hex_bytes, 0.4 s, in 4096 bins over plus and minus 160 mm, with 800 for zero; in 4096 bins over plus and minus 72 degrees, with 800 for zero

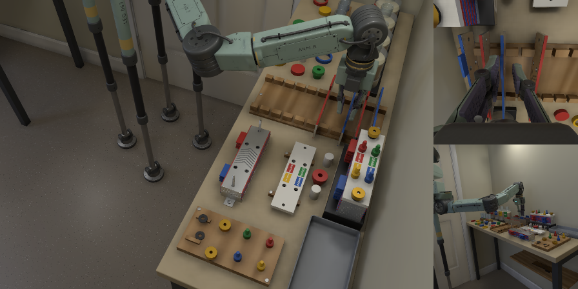R 328 782 736, 5 100 -2, -92 5 40, 20. Base. Camera 889, -1 78 62, 100 1 0

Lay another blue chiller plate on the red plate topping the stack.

7D47AE92C7BF7FB802D52800800800
